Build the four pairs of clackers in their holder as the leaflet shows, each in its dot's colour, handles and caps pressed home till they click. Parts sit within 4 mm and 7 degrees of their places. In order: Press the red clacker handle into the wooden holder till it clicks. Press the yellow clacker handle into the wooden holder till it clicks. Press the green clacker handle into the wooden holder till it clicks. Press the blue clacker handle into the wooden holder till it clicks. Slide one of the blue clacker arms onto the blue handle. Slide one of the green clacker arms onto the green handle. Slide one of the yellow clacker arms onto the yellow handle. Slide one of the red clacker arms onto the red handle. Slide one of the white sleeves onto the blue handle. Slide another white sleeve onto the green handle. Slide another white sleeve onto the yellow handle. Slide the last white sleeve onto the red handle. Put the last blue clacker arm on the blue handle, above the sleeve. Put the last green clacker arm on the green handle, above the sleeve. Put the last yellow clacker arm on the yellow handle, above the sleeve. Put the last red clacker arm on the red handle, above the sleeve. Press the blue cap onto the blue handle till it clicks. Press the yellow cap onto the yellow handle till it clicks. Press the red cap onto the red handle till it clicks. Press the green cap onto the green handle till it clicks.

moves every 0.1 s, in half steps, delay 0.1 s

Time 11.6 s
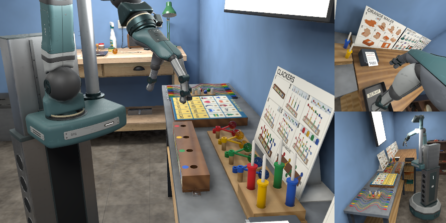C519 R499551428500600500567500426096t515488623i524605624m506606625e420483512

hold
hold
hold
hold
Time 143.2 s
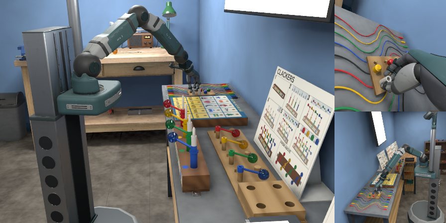C519 R535628717500600500571500570012t516534625i524560625m506561625e467521645

Rt499500500i500495500m501500500
Rt500505498i500499499m500499499
R500498500t500510496i499498498m500497498
R500488500t501512496i499498498m499495498
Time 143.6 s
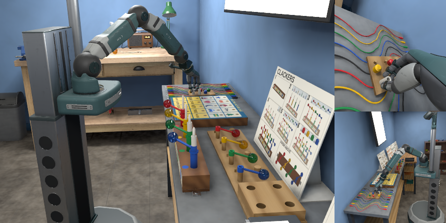C519 R535628717500600500571500570009t515534625i524558625m507560625e467521645

R500474498t501510497i499497499
R501466494t501508498i499496499
R499462488502502500500
R498460464502506500500m500494498
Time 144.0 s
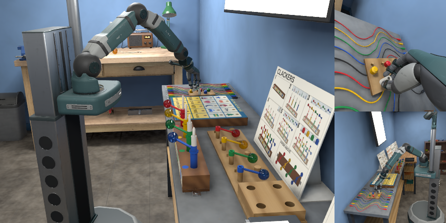C519 R535622716500600500572500570008t515536624i524558625m506560625e466518644

R496460437502510501500
R495458415502514501500
R493458401501516504500t501511496m500494497
R494462395501518504500t501512496i499495498
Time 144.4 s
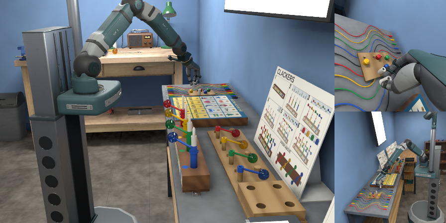C519 R534614702500600502577499564008t516536624i524558625m506559625e462508636

R495464392502520501500t501513496m500493497
R495468390502520501500t501512496
R495470390500520502500
R494470388501520504500
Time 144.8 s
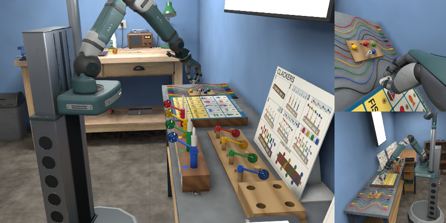C519 R532606680499600504585498552007t516536624i524558625m506559625e456497623

R494472388500522502500
R494474388500522502500
R494474386500524502500
R494474386500524502500
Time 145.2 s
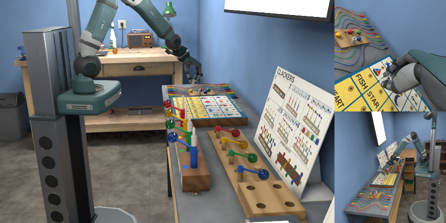C519 R530600657499600506593499537007t516536624i524558625m506559625e448490612

R494476386500524502500
R494478384499526502500
R493478382499526502500
R494478384498526500500
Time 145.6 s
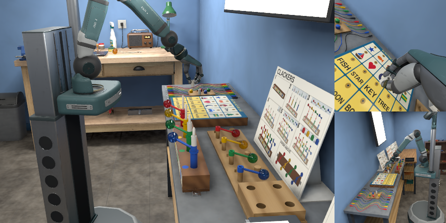C519 R528595634499600507598499520007t516536624i524558625m506559625e439485603

R492478385500526500500
R491480383498528500500
R491482381498528500500
R491482381498528500500
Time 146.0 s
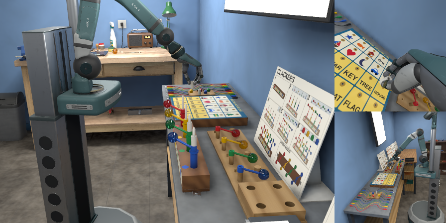C519 R526591611501600508600499500007t516536624i524558625m506559625e430483597

R489484381499528502500
R489484381497528503500
R488484380496528501500
R486486380496526501500
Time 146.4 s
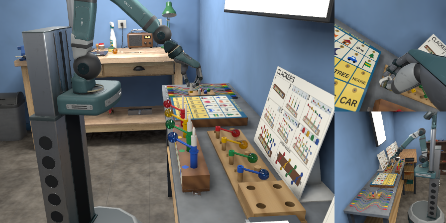C519 R523587588501600507598500480007t516536624i524558625m506559625e424482595

R484488378496526501500
R484488378496526501500
R484488378494524501500
R482490379494524501500
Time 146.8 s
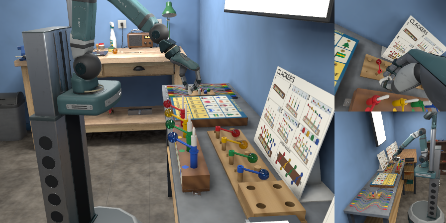C519 R520585565502600505592500462007t516536624i524558625m506559625e422482593

R480492381495522503500
R480492390495520503500
R483494399494516501500
R487496425496512501500
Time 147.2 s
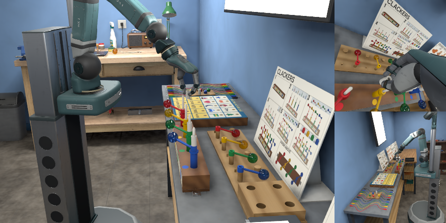C519 R517583542501600502586500448007t516536624i524558625m506559625e425483590

R490498449497508503500
R492498473i499496499m499492496
R495500489
hold
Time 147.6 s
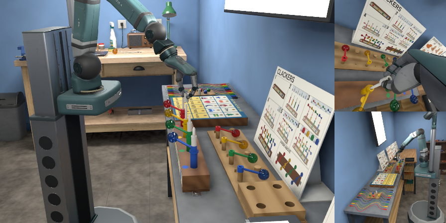C519 R515583534500600501583500444007t516536624i524558625m506559625e427483588

hold
hold
hold
R499506502495498495500
R497510505492496492500
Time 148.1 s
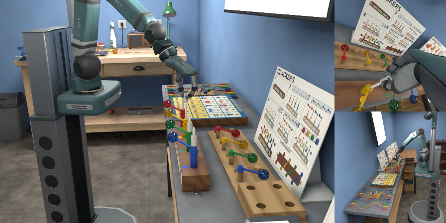C519 R515583534500600500583500444007t516536624i524558625m506559625e427483588

R497512505
R499514502
R500520500
R500526500
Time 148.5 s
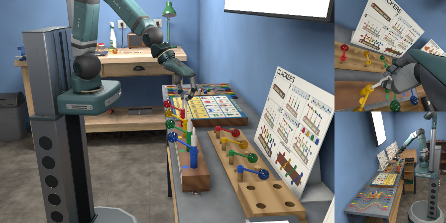C519 R515585534503600497584495446007t516536624i524558625m506559625e427483588

R500532500
R500538500
R500542500
R500540500500500498500t500511497i499495499
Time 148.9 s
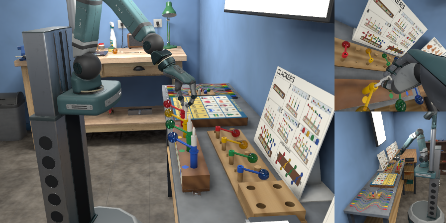C519 R515592534503600497584495446007t516536624i524558625m506559625e431484586

R500530500
R500520500
R500510500
R500504500
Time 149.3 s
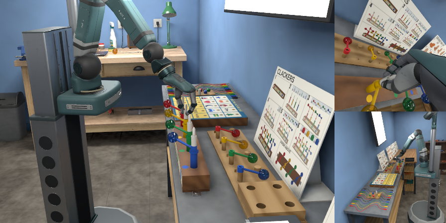C519 R515599534504600496584495446007t516536624i523558625m506559625e435485583

hold
hold
hold
R500498500t500506498i500498499m500497499
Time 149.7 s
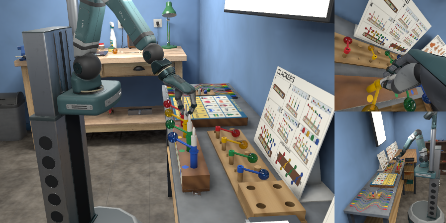C519 R515599534504600496584495446007t516536625i523558625m505559625e435485583

R500494500t499500500i500499500m500499500
R500486498t500498500i500502500m500502500
R500476500t500496500i500504500m500504500
R506472507500498500500t500489500i500511500m500511500
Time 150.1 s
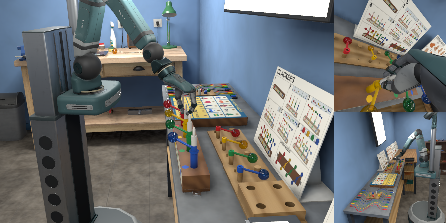C519 R515598534504600496584495446010t515534625i524558626m506560625e434485583

R512474518500494502500t500484499i500516500m500516500
R528480539499486502500t500488500i500512500m501510500
R542484564499478502500t500494500
R547490586497472503500t500499500i500501500
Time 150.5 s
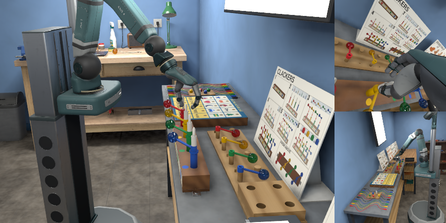C519 R518592538503600496587495450037t515521624i524573626m506574625e432484586

R548494600497468503500
R543498607499468502500
R540502610499470502500
R537502613500470500500
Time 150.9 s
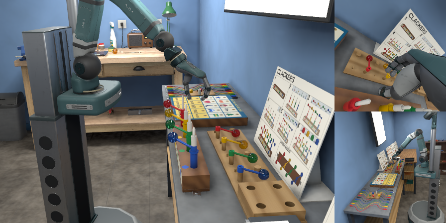C519 R527591557502600494596496471039t515520624i524574626m507574625e433484589

R533504615500470500500
R527504617500470500500
R523506618500470500500
R521506618500472500500
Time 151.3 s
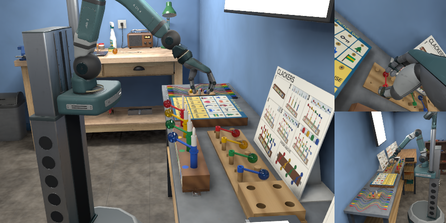C519 R534592579502600493600497492039t515520624i524574626m507574625e436484592

R520508619500472498500
R518510619500472498500
R513510618502474500500
R509512619502474500500
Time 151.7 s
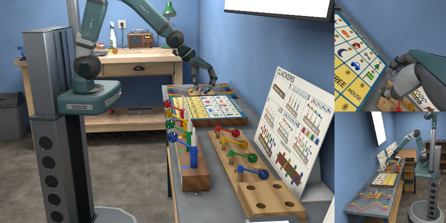C519 R538593603504600493599497513039t515520624i524574626m507574625e439485596

R509512619502474500500
R507514619502476500500
R505516618502478500500
R503518618502478500500
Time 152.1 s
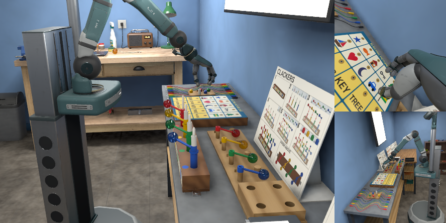C519 R540596626505600494595497531039t515520624i524574626m507574625e445487602

R503518616502478500500
R503520616502480500500
R500522615502480501500
R500524615502482501500
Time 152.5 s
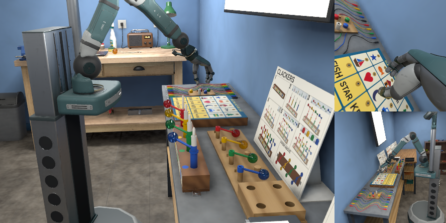C519 R541599650506600495589497545039t515520624i524574626m507574625e452491610

R500524613502484501500
R500526613504484501500
R500530613504486501500
R501534611502486501500
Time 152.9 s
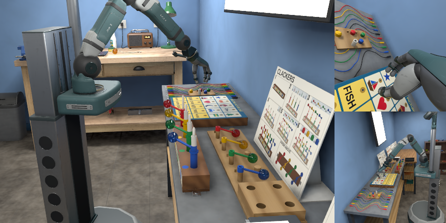C519 R542604673505600497583498556039t515520624i524574626m507574625e458498620

R501534609502488501500
R503536608503490503500
R502540604503492503500
R504542598503492503500
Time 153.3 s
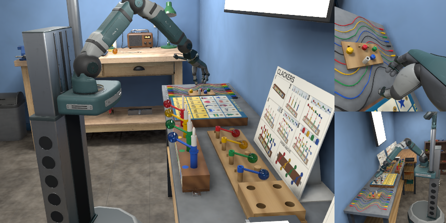C519 R543611696503600498577499563039t515520624i524574626m507574625e464507632

R505538585502494501500
R502528563502496501500
R501518539
R500508518
